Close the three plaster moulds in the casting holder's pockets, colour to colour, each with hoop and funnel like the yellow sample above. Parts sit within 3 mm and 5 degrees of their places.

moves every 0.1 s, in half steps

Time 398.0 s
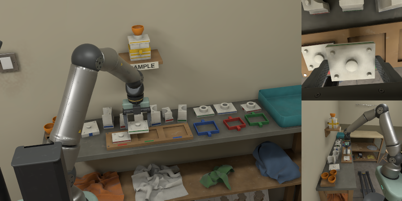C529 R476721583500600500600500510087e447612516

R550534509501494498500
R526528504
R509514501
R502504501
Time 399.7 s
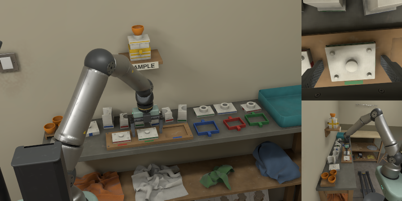C529 R485733585500600500599500515110e453619522

hold
R500490500
R498470499
R484458498500488500500
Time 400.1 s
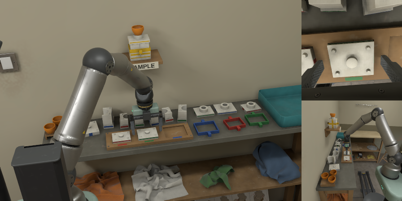C529 R485729585500600500599500516110e452617520

R457458498500470500500
R430460498500454500500
R408460500500444500500
R394462502500438500500
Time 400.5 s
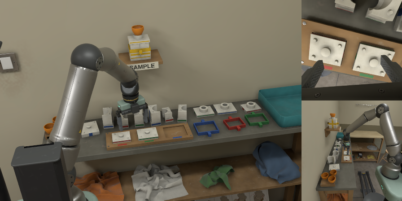C529 R468720585501600500586499551110e445611514

R388466505500436500500
R388470507499436502500
R392474513499438502500
R399484520500438500500e486498502
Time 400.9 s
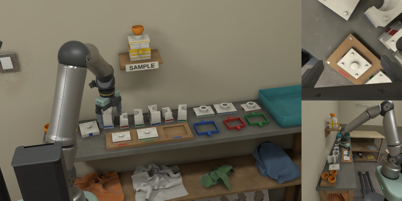C529 R443714587501600500552499586110e437607511

R408498527500436500500e497506518
R422510535499436502500
R429520542499438502500
R439530547500438500500
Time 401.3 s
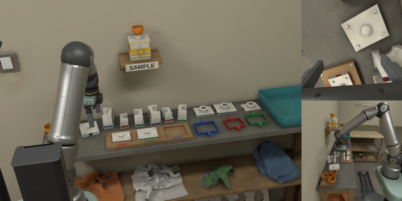C529 R426717595500600500505500600110e437610517

R447536553500440500500
R459534547502450501500
R472528534502464501500
R485516521502478501500
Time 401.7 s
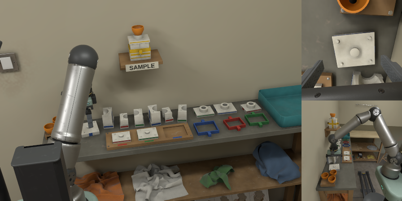C529 R418723604500600500471500596110e439617529

hold
R499500502
hold
hold
